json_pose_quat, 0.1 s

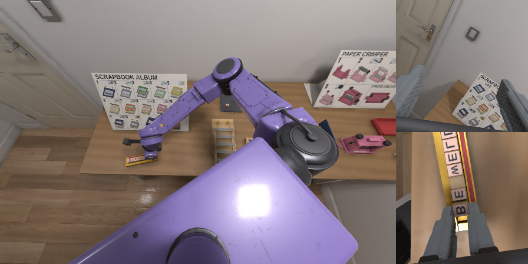R 399 49 850, 11 28 -95, 93 -36 0, 19. L 330 435 1261, 96 -27 -7, -23 -92 32, 94. Base. Head -33 64. Camera 102 -34 1527, 36 -24 -90, -54 -84 0
{"right": {"position": [0.399, 0.049, 0.850], "rotation": [0.085, -0.815, -0.559, -0.128], "gripper": 0.019}, "left": {"position": [0.330, 0.435, 1.261], "rotation": [0.200, 0.731, 0.019, 0.652], "gripper": 0.094}, "base": [0.000, 0.000, 0.000], "head": [-0.576, 1.122]}

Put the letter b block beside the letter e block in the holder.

{"right": {"position": [0.399, 0.050, 0.842], "gripper": 0.016}, "left": {"position": [0.331, 0.436, 1.260]}, "head": [-0.573, 1.121]}
